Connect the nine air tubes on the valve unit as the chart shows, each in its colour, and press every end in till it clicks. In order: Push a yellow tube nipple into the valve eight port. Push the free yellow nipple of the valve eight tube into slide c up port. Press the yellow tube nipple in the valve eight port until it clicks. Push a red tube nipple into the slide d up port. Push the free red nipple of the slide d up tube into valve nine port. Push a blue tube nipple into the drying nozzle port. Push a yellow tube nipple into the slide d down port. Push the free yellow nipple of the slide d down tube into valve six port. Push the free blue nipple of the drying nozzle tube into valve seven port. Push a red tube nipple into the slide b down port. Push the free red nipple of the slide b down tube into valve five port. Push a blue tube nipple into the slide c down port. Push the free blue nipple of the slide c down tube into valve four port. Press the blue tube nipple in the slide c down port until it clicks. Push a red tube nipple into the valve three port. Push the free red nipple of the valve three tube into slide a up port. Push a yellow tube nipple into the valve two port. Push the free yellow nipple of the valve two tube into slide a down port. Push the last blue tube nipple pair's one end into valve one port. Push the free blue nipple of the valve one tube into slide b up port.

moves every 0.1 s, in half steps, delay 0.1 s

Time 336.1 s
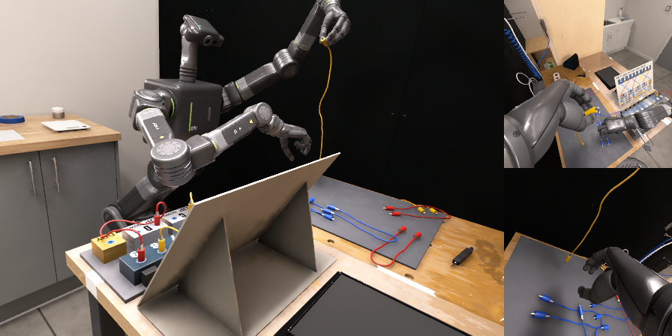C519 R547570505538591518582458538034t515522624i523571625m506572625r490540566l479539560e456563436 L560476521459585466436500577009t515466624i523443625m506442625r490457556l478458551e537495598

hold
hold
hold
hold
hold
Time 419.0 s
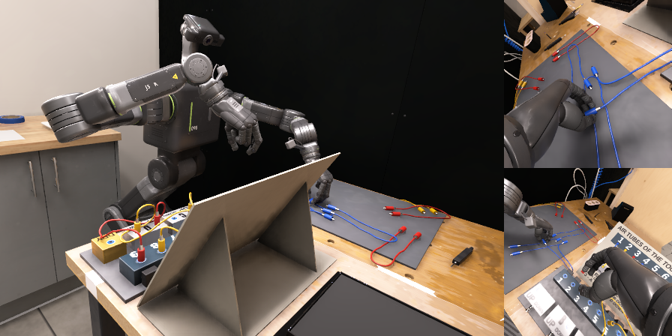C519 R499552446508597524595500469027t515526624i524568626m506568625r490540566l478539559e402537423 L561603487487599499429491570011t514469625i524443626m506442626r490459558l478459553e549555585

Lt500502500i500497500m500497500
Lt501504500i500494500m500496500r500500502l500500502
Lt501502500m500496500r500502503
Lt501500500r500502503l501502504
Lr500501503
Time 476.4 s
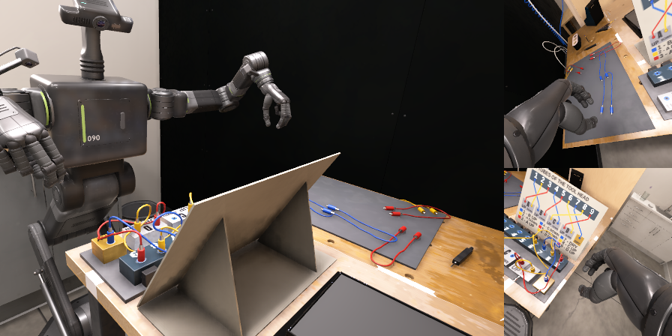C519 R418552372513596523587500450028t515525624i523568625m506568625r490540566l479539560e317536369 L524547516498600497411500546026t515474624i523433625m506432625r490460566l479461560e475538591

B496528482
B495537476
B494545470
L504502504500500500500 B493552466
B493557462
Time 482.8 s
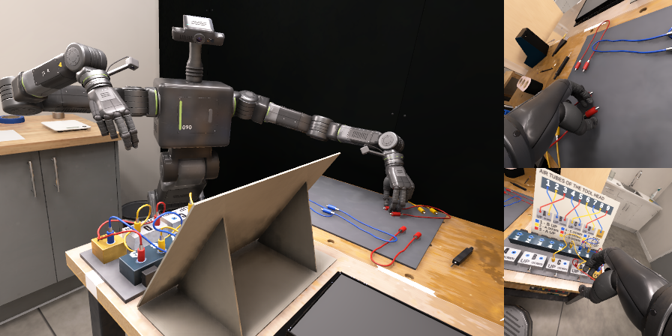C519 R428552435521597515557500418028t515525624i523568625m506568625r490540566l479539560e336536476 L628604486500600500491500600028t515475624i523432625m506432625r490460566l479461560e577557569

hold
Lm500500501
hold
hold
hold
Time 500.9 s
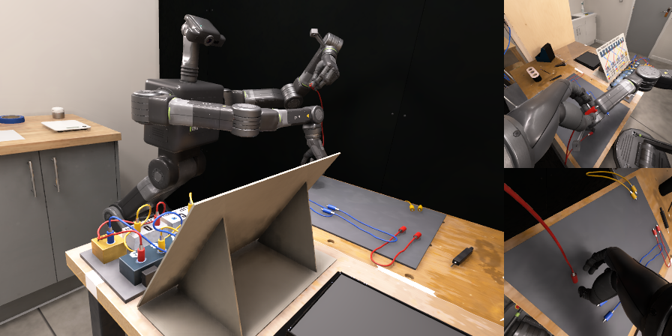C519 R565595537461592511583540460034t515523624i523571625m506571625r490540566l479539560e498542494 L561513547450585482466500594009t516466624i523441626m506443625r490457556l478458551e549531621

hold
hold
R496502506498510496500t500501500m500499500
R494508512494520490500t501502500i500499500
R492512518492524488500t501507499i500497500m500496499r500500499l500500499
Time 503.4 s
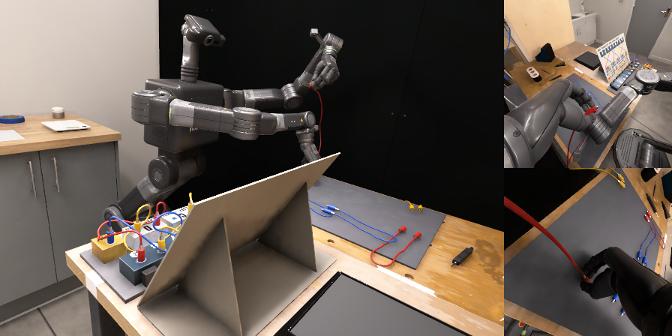C519 R564602541472595512576530442009t515535624i524558625m506559625r490540565l479539559e499545496 L561513547450585482466500594009t515466624i523441625m506443625r490457556l478458551e549531621

Rt502512496i498492497r500500497l501500497
Rr500500497
R496480498r500500497l500500498 L502506506498506498500
R496448494r500500497l500500498 L514520518496516494500
R494430472500500498500e498458472 L526536532496526492500
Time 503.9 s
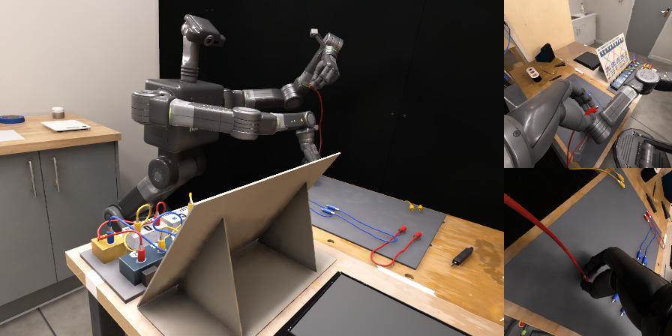C519 R564601541472595512576530442008t515536624i523558625m507559625r490540560l479539555e499545496 L561513548450585482467501595009t515466624i523441625m506443625r490457556l478458551e549531621

R487436436500500496500r500501498l500501498 L534544540494532490500
R483452402500500494500 L538550540494534490500e498520508
R481464390502498494500 L538550538494536490500e496508510
R481470386502498494500r499501499l500501499 L536550542494536488500e498502508
R479474388500498496500 L537550544494536488500e496498506
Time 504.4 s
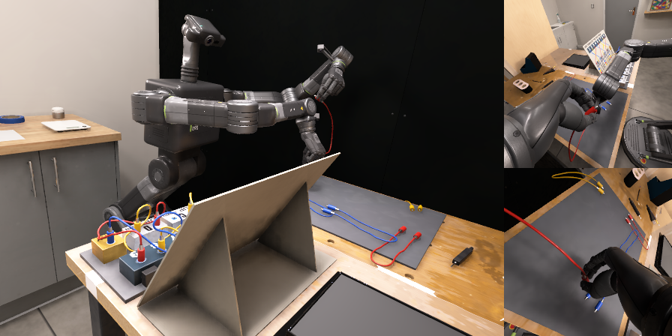C519 R561588524476596512577527443008t515536624i523558625m507559625r491541558l479540552e495537478 L570525557453588491494507600009t515466624i523441625m506443625r490457556l478458551e549536622

R479476390500498496500 L537552544492536488500e500490502
R481478392500498494500r500501499l500501499 L536550540492536488500e500484496
R485480388502500494500 L532550534494536488500e500480490
R489476384502498494500 L528550524494538488500e498466486
R499474388502498492500 L522550516494536488500e502460482
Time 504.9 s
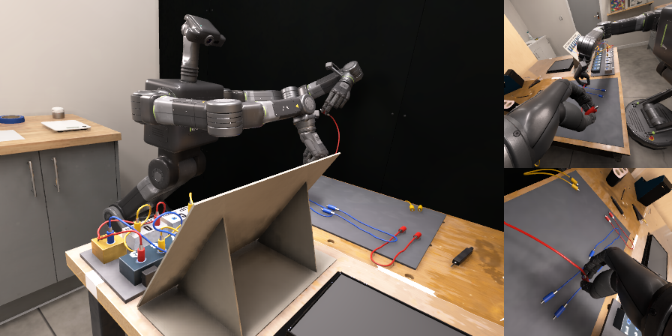C519 R557582496480597512579523444007t515536624i523558625m507559625r490542556l478542551e483536455 L581539568460592498526513596009t515466624i523441625m506443625r490457556l478458551e549533623

R513466394500498490500 L518548510494536486500e500462478
R537462418500498488500 L514550502494536486500e504468468
R567458453500496486500 L510550494492536488500e504474462
R584458485502496484500 L508552486492536488500e506482458
R582462503500498486500 L504550478494536488500e505498454
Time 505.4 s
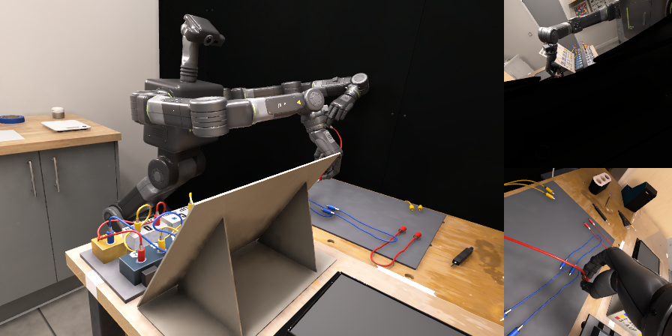C519 R565574473489598513582517446007t515536624i523558625m507559625r490542556l478542551e477533448 L586553570470595504556514581009t515466624i523441625m506443625r490457556l478458551e549525617

R566472509500498490500 L496552470494536488500e508510458
R552474509500498490500 L490548460494536488500
R532480506 L485548450494536488500
R514492504 L481552444494536488500
L479552440492536488500
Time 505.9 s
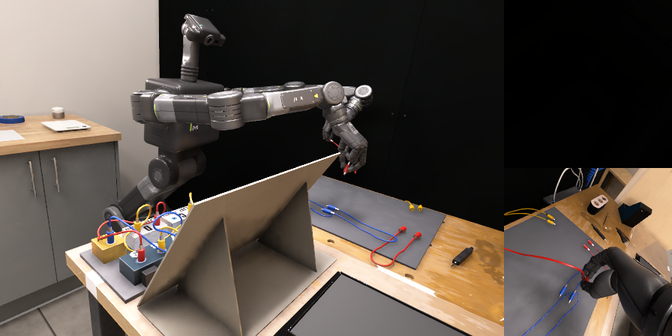C519 R581567474496599514585510448007t515536624i523558625m507559625r490542556l478542551e486531460 L587566562482598505580512558009t515466624i523441625m506443625r490457556l478458551e551526607

Rt501512496m499494497r500501500 L479552440492536488500
R496498500500500498500 L479554440494536488500
L481554440494536488500e499516444
L481560440492536488500e499520444
L481566442492534490500e497526442
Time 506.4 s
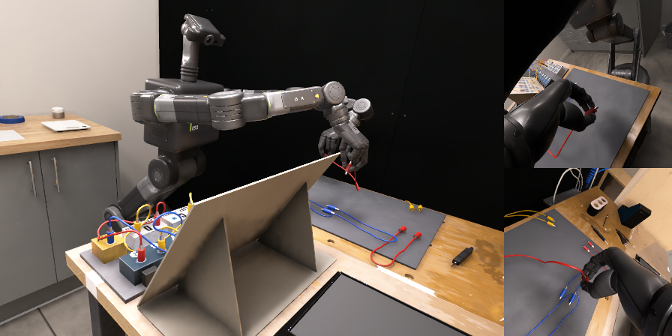C519 R582567474497599513585509448007t515536624i523558625m506558624r490543556l478542551e486531460 L583581547493600503596505529009t515466624i523441625m506443625r490457556l478458551e551531596

L483574452494528492500
L488572470496518494500
L492564488498508496500
L496552498
L498536500t500495499i500502500m500503499
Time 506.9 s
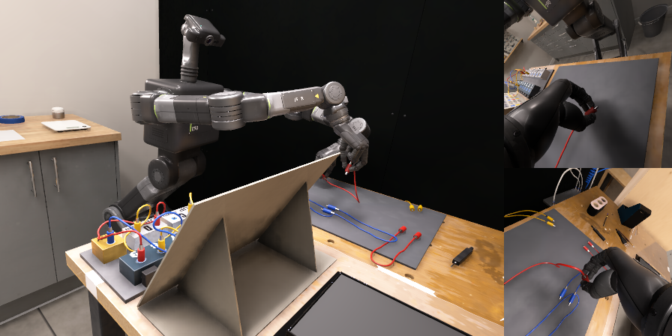C519 R582567474498599513585509448007t515536624i523558625m506558624r490543556l478542551e486531460 L580599536499600500600501508009t515466624i523441625m506443625r490457556l478458551e551539586

Lt500501500i500501500m500501500
L496498500i500499500m500499500
L496492500t500501500i500498500m500498500
L496476500t500501500i500497500m500497500
L498448500t500502500i500497500m500496500
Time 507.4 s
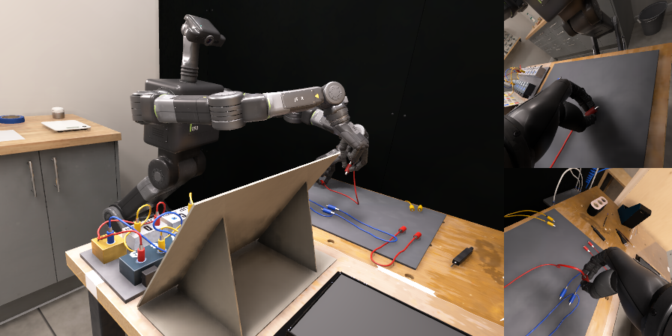C519 R582567474498599513585509448007t515536624i523558625m506558624r490543556l478542551e486531460 L580604536500600500600500508012t515468624i523440625m506442626r490457556l478458551e551542586

L498434500500490500500t500504500i500495500m500494500r500501502l500501502e500462510
L496442498500474498500t500509500i500490500m500489500r500501504l500501503
L496462498500464496500i501492500r500503505l501502506
L496474496500460496500r500501506l500501504
L496482496500460496500
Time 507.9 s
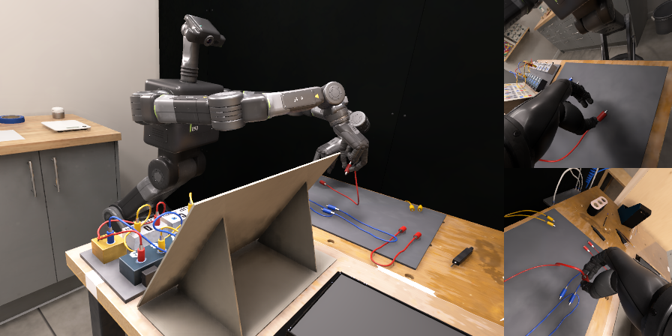C519 R582567474498599513585509448007t515536624i523558625m506558624r490543556l478542551e486531460 L580592536501600500597499523031t515476625i523430625m506430626r490459560l478460554e551534592

L496484494500460496500r500499503l500500502
L496486494500460496500r500500502
L496488494500460496500r500500502
L498488494500458496500l501500501e496484538
L498488494500460496500e494484536
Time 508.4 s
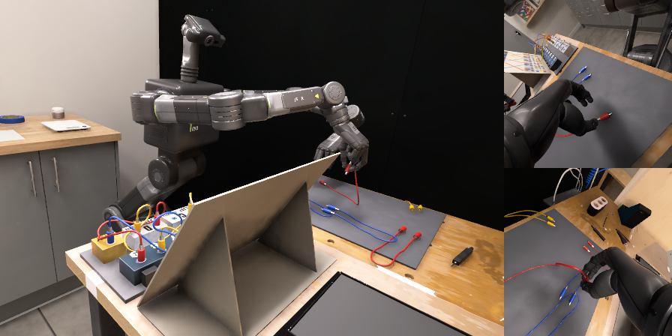C519 R582567475497599513585509448007t515536624i523558625m506558624r490543556l478542551e486531460 L580588535505600502583495555034t515478624i524429625m506428626r490460565l478460558e552532603

L496490494500460496500l500500501e494482534
L496490494500460494500l500501501
L496492494500460494500
L498490494498460496500
L496492494498460496500
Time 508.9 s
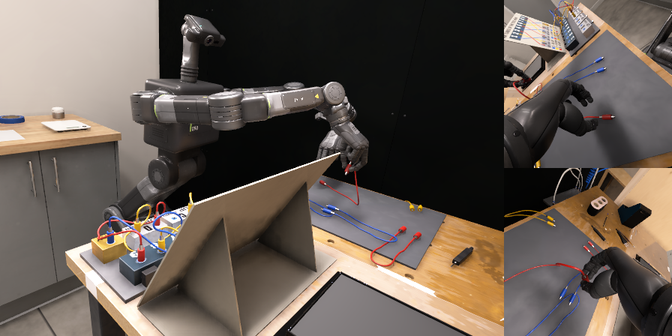C519 R582567475497599513585509448007t515536624i523558625m506558624r490543556l478542551e486531460 L580586533508600504558492581034t515478624i524429625m506428626r490459566l479461559e550527612

L496492494500460496500
L496492494500460496500e490476518
L498492494500460496500e490468512
L498492494500460496500e490472512
L496492494500460496500e490470508
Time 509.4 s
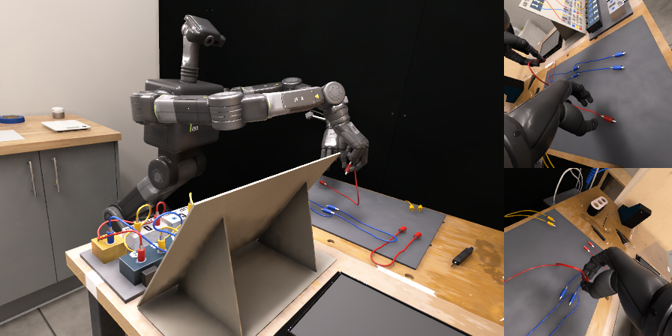C519 R582567475497599513585509448007t515536624i523558625m506558624r490543556l478542551e486531460 L580585532509599507525491596034t515478624i524429625m506428626r490459566l479461559e548522618

L496494494500460496500
L498492494502460494500
L498494494502460494500e494480498
L496492494500460496500e498494500
L496492494500460496500e498494498
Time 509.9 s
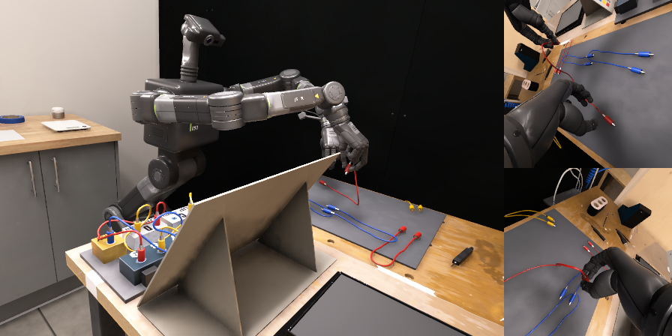C519 R582567474497599513585509448007t515536624i523558625m506558624r490543556l478542551e486531460 L580584531510599511490490599034t515478624i524429625m506428626r490459566l479461559e546514619

L498492494500458496500e500494490
L498492492500458496500e500490486
L496492492500460496500e500488482
R494482504 L496492494500460494500e502496484
R488456514502500496500 L498494494500460496500e504500480
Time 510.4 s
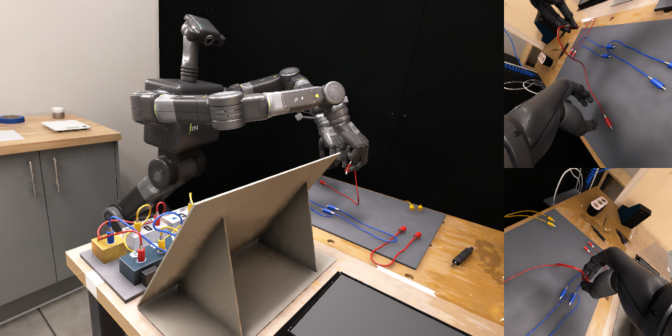C519 R582567475498599513585509448007t515536624i523558625m506558624r490543556l478542551e486531460 L580583530509599514455491589034t515478624i524429625m506428626r490459566l479461559e545512618

R486428524502498494500 L498494494500458496500
R482418526500498492500 L496492494502460496500
R482420528500498492500 L496492494502460496500
R484424524500498494500 L498494492500460496500
R488442518502500496500 L498494494500468496500
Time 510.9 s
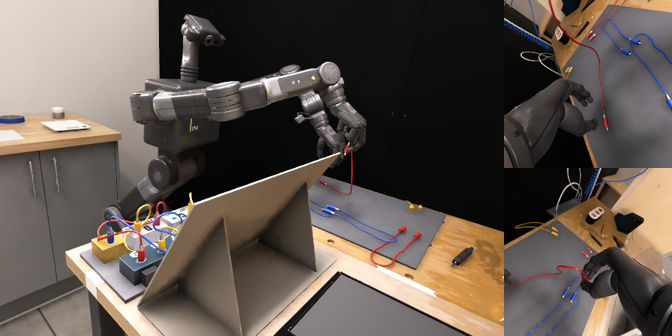C519 R579552480502599514586505449007t515536624i523558625m506558624r490543556l478542551e485524460 L580581528506598517427493568034t515478624i524429625m506428626r490459566l479461559e545509612

R492470510 L498496498500484496500
hold
L498498500
hold
hold
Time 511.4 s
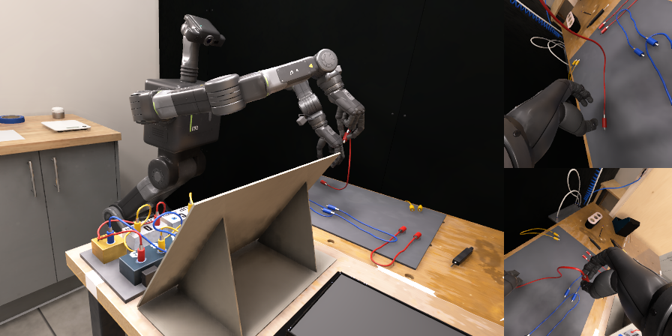C519 R578544483504599515586504449007t515536624i523558625m506558624r490543556l478542551e484521461 L580581528506598518418495556034t515478624i524429625m506428626r490459566l479461559e545508608

R492474504500498498500e494484502 L498496498500484500500
R490452510500498496500e494474506 L498494496500468498500
R488440510500498494500e492470506 L498492494502460496500
R488448504500500494500 L496492492502458494500
R488454490 L498492492500458496500e493488450
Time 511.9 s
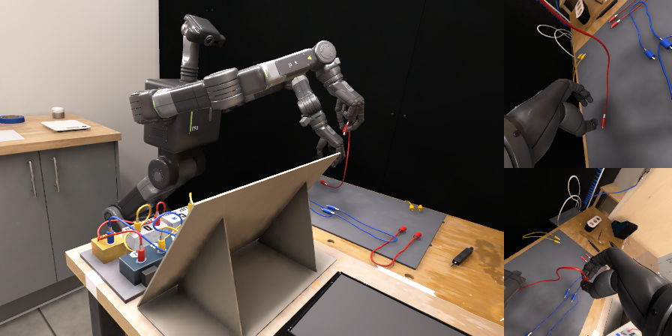C519 R577537484506599514586502450007t515536624i523558625m506558624r490543556l478542551e483516461 L580581527504598519409496541034t515478624i524429625m506428626r490459566l479461559e545507603

R492464480502500498500 L498494494500460496500
R494478470502498498500 L498494496502464496500
R496490466 L496496496502470496500
R496496466 L498494496500476498500
R498498470t500512496i499493498m500495498 L498494498500482498500
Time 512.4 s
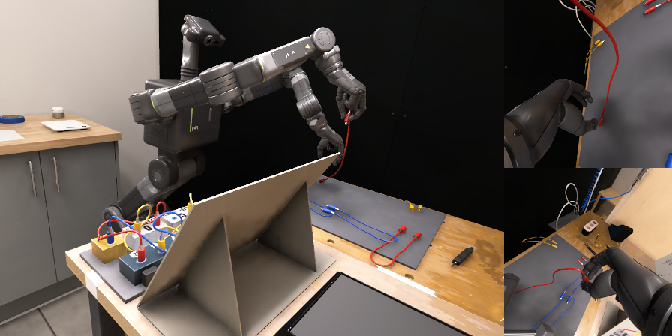C519 R576530479508598515587500450007t515536624i523558625m506558624r490543556l478542551e481514460 L580580526501598520400499509034t515478624i524429625m506428626r490459566l479461559e543505593

R498498474 L498496498
R498498478
R498498486
R498498494 L498498502500500500500
hold
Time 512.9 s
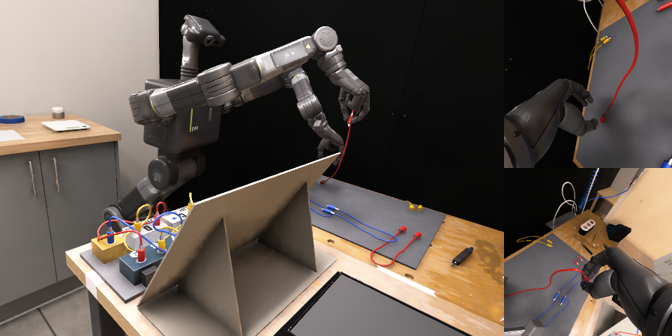C519 R576530473509598515587500450007t514536624i524558625m506558624r490543556l478542551e480514458 L580579525500598520400500501034t515478624i524429625m506428626r490459566l479461559e543505590

hold
hold
hold
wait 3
R496494508 L500504502502498500500
R494490516 L500514506502498502500
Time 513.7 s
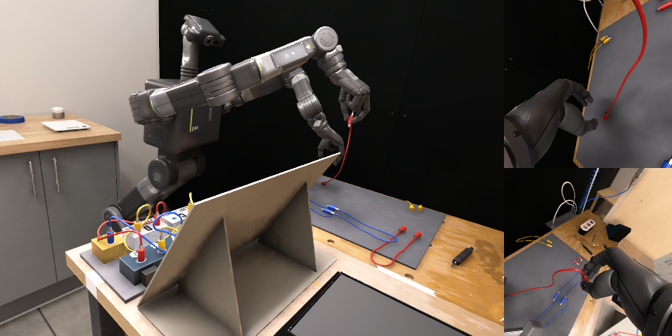C519 R576530473509598515587500450007t514536624i524558625m506558624r490543556l478542551e480515458 L580579526500598520400500500034t515478624i524429625m506428626r490459566l479461559e543505590

R494488522 L500520508504496504500
R492486524t502511496 L502522510504496506500
R492486526 L502524510504496506500
R492486524 L502524510504496504500
R494486524 L502524510504496504500
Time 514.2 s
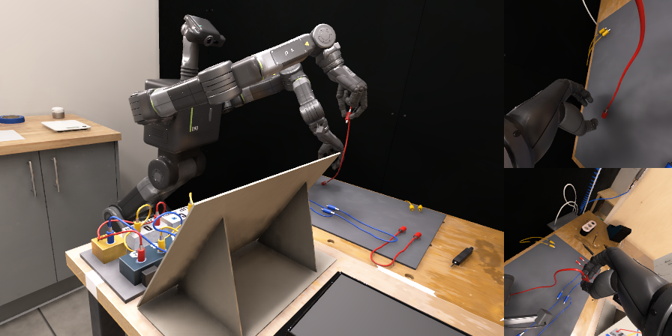C519 R575528478509598515587500450007t515536624i524558625m506558624r490543556l478542551e481513460 L581584528496597523400496497034t515478624i524429625m506428626r490459566l479461559e544508589

R494486524 L502522508504496504500
R494488520 L500520508502496504500e510524500
R494490518 L500518508502498504500e510524502
R494490514 L502514508502498504500e508522500
R494492514 L502516506504498504500
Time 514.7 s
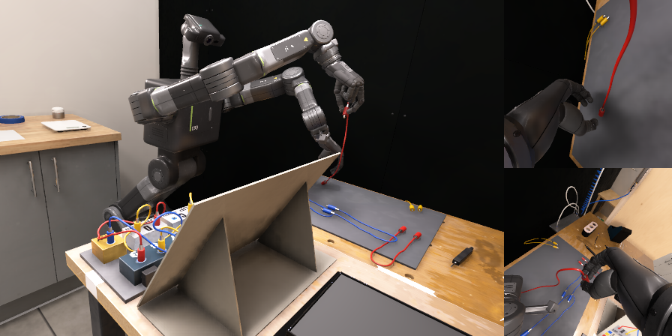C519 R574525483509598515587500450007t515536624i524558625m506558624r490543556l478542551e481511462 L581590530491596526400492494034t515478624i524429625m506428626r490459566l479461559e546513589

R496492512 L500514506
R496490510 L500510504502498502500
L498510506502496502500
R496496502 L498510504
hold
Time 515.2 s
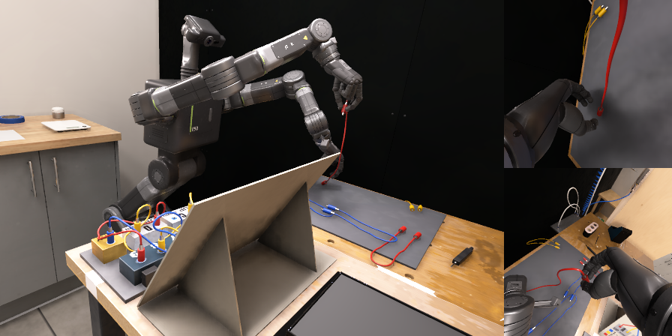C519 R574524486509598515587500450007t515536624i524558625m506558624r490543556l478542551e482510463 L582594531488595528401490492034t515478624i524429625m506428626r490459566l479461559e547516588

hold
hold
R496498500 L498510494498494500500t500498500i500502500m500502500
L496524490496490498500t501495499m500503499
L496534492496492498500t500498500m500502500
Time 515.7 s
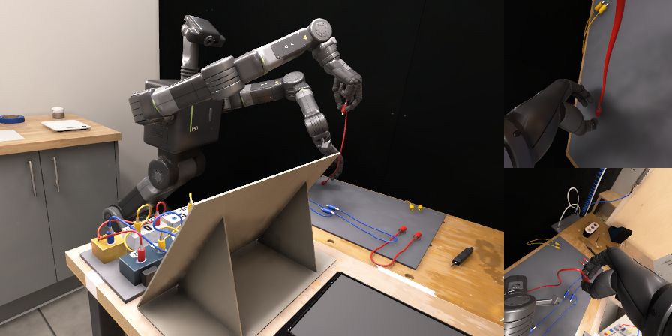C519 R574524486509598515587500450007t515536624i524558625m506558624r490543556l478542551e482510463 L582597531487595527401489489032t515477624i524430625m506429626r490459566l479461559e547517588

L496530498
L496518502
hold
L498498500
Lt500497500i500502500m500503500
Lt500495500i500504500m500506500
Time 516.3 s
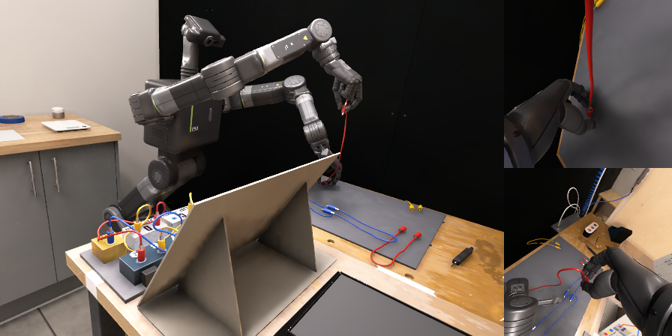C519 R574524486509598515587500450007t515536624i524558625m506558624r490543556l478542551e482511463 L582602530487596525401490487030t515476624i524431625m506431626r490459566l479461559e548521586

Li500505500
Lt500495500i500505500m500506500
Lt500496500i500505500m500506500
Lt500496500i500505500m500506500
Lt500496500i500505500m500505499
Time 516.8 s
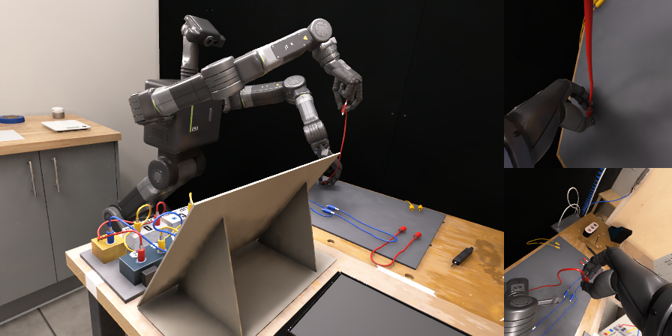C519 R574524486509598515587500450007t515536624i524558625m506558624r490543556l478542551e482511463 L582602530487596525401490487016t515469624i524437625m506439626r490459566l479461559e548521586

Lt500498500i500505500m500501499
Lt500495498i499501499m500503498
Lt501490497i499502499m500506498r500500498l500499498
Lt501487495i499503498m500508497r500500497l501500497
Rt502511497i499492497 Li499504498l501499497
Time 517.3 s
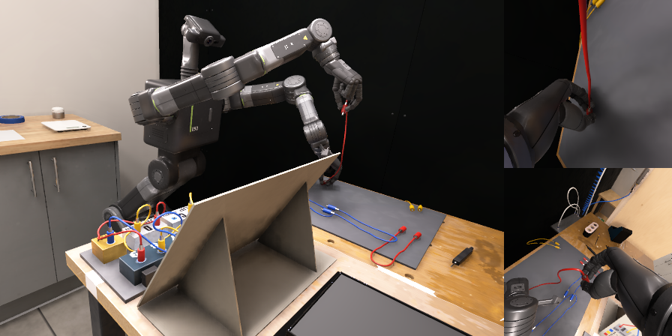C519 R574524486509598515587500450007t515536624i524558625m506558624r490543556l478542551e482511463 L582602530487596525401490487008t516465624i523442625m506442625r490459565l479461559e548521586

Li499505498m500509496r500500497l501499498
Lr500500497l500500498
Lt499494499i500502500m499507497l500500498
Lr500500497l500500498
Lt499493498l500499498
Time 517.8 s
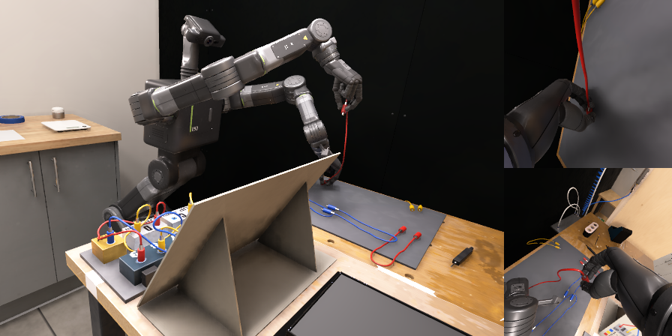C519 R574524486509598515587500450007t515535624i524557625m506558624r490543556l478542551e482511463 L582602530487596525401490487007t516465623i523443624m507442626r490460561l479460555e548521586

Lr500499497l500499498
R488500498498498500500 L498478500
R470506496494494502500e482500472 L498446500e490472506
R452512493492488502500 L488416500498508500500t498493498r499499499l500499499e488450518
R438514493490484502500 L472404500498522500500
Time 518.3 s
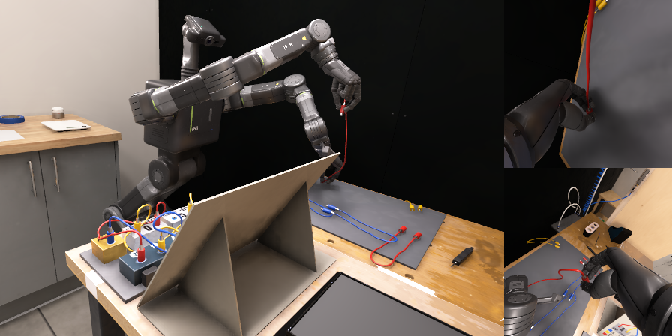C519 R572525486508599514588500452007t515535624i524557625m506558624r490543556l478542551e480511461 L582598530487596525401490487007t516465624i523443625m506442626r491459557l479459552e548518587

R432518491490482502500 L458410502498532500500
R430518491490482504500 L454418503496538498500r500499499
R432520491490482504500 L454432503494540498500t499491497i500502499
R432520493488482504500 L454436503494540498500t499490497i499503499m500507497r500499499
R430520491488480504500e456508459 L454440503496540498500t499489497m500508497e485468548
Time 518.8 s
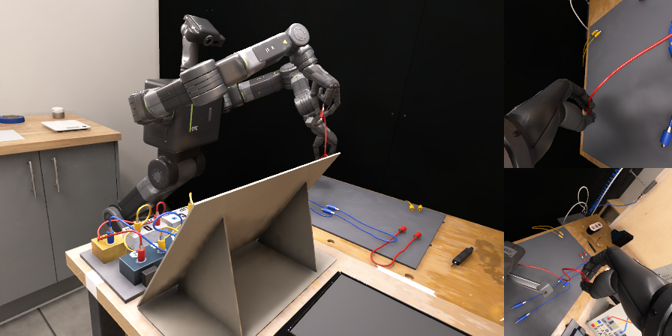C519 R556530483505600505594498466007t515535624i524557625m506558624r490543556l478542551e471514447 L573577530495597524401491514007t516465624i523444624m506442626r490457556l478458551e544506599

R430520491488480504500 L454442503496540498500
R430518491490480504500 L452442503496540500500
R430520491490482504500 L452444505496540500500t498493498i500502499m500507497
R432520493488482504500 L454442503494540498500
R432520493488482504500 L456444503494540498500
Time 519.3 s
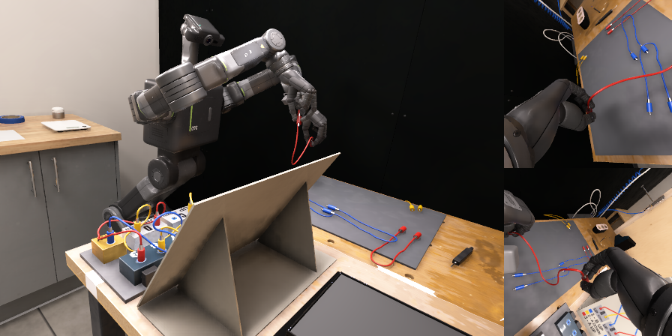C519 R538535480502600495598497482007t515535624i524557625m506558624r490543556l478542551e459517437 L562562531505598521412494548007t516464624i523444625m506442626r490457556l478458551e541500612

R436518493490482504500 L454444505494540500500
R442516493490484504500 L454444505496540500500e484492542
R450514495492486502500 L458446504496536498500e484492536
R458510494494488502500 L462452502496532498500e488496530
R464508496494490502500 L468462502496528500500e492502524
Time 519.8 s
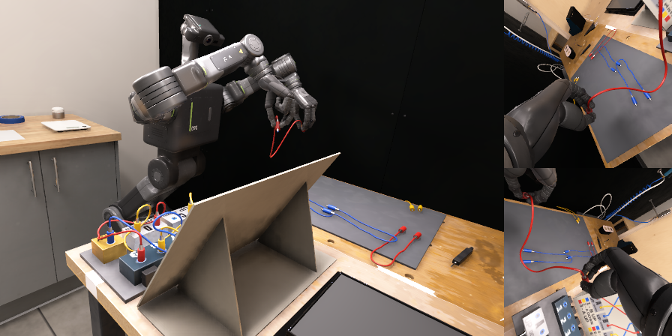C519 R523540478501599486600499497007t515535624i524557625m506558624r490543556l478542551e449520430 L551548531513598513434498575007t515465624i523444624m506442626r490457556l478458551e537498623

R470508498494492502500 L476468502498522500500
R476506498 L484478502498514500500
R488502498500498502500
R496498500 L496496502
hold
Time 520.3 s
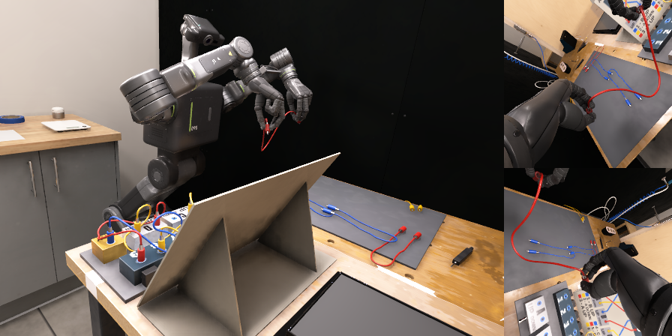C519 R516542477501598483600500503007t515535624i524557625m506558624r490543556l478542551e444522428 L546542532515598509448500585007t515465624i523444624m506442626r490457556l478458551e536498627

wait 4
R498498502
hold
hold
hold
L498498502t498492497i500501500m500508496 B500497499
B498489495
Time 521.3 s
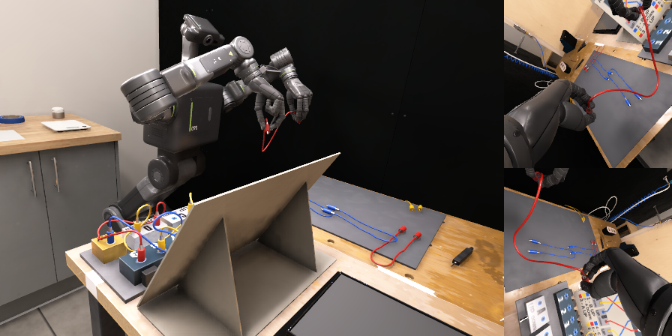C519 R516542477500599483600500503007t515535624i524557625m506558624r490543556l478542551e444522428 L546542532515599509447500585007t515465624i523444624m506442626r490457556l478458551e536498627

B496477489
B494464482
R490498490500500498500 B492453477
Lt498491497 B490445474
Li500502499 B489440472
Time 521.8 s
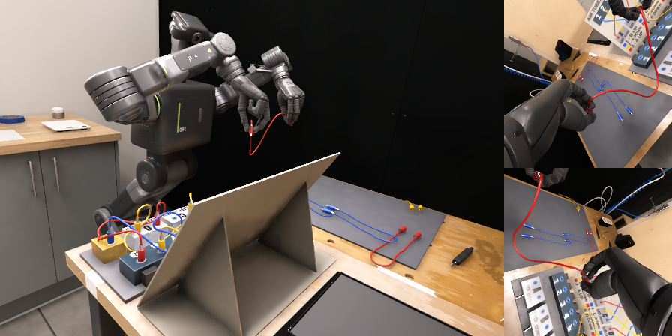C519 R502542460499598482600500497007t515535624i524557625m506558624r490543556l478542551e429522417 L534542513515599508452500588007t515465624i523444625m507442626r490457556l478458551e530498611

Lm499508496 B488438470
Lt499490497 B488438470
B489441471
B490446474
B491454478
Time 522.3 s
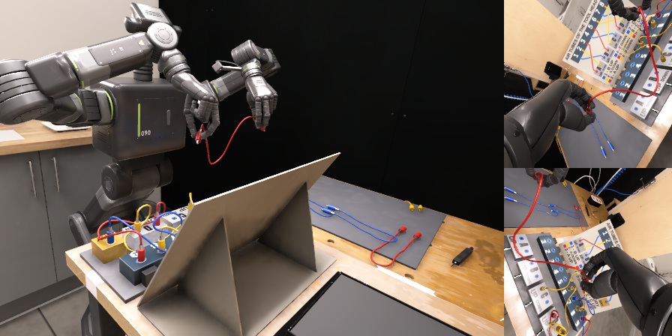C519 R470542429498598483599500487007t515535624i524557625m506558624r490543556l478542551e394522394 L508542478516598506462500592006t515465624i524444624m506442626r490457556l478458551e515498577

B494465483
B496477489
B498489495
hold
hold
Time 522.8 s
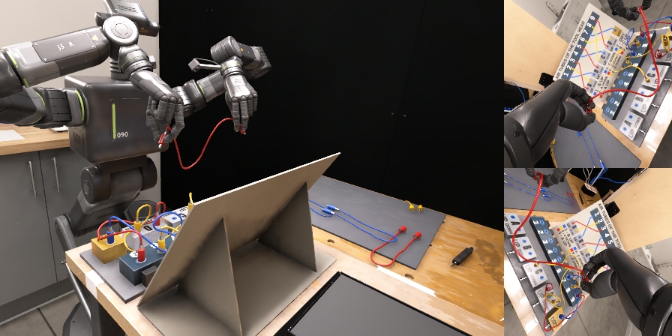C519 R455542417497598483598500483007t515535624i524557625m506558624r490543556l478542551e376522384 L495542464516598506466500594006t515465624i524444624m506442626r490457556l478458551e505499561

hold
R494498496
hold
hold
hold
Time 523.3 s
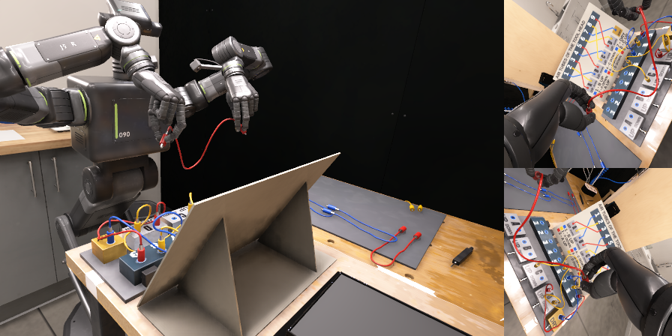C519 R456542417497598483598500483007t515535624i524557625m506558624r490543556l478542551e375522384 L496542465516599506466500594006t515465624i524444624m506442626r490457556l478458551e505498560

hold
R508508490498496492500 L496512478496500510500
R516518474498492482500 L491526452492500520500
R522528460498490476500 L487540430490500528500
R525530456498488472500 L485544420488500532500
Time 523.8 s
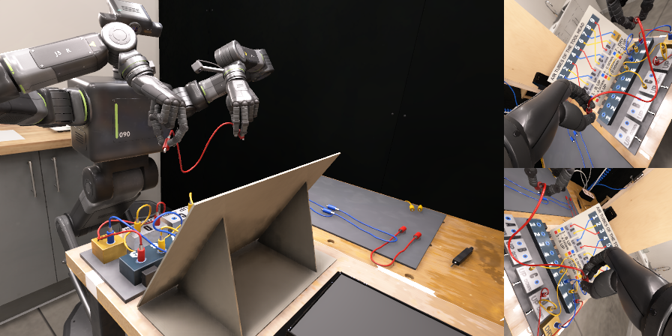C519 R459545414505598482599492486007t515535624i524557625m506558624r490543556l478542551e372525383 L495546459507600502466500594006t515465624i524444624m506442626r490457556l478458551e507500557

R527532456498488470500 L485548418486500534500m500509496e519536442
R527532456496488470500t503512497 L485548420486500534500t500489496i499502499m500510495e517538444
R527532456496486470500 L485548420486500532500e517546444
R529532456496486468500 L485550420486500532500e515550444
R529534454498488468500 L487556420486500534500
